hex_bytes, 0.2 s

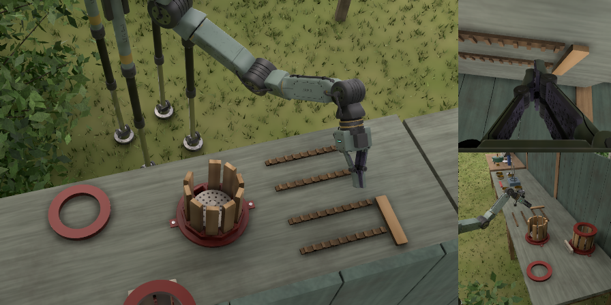R 406 1179 740, 17 67 -72, 94 10 32, 0. Base. Camera 2058, 4 82 57, 100 -5 0

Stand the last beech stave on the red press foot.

800800800800800800FF984C857800
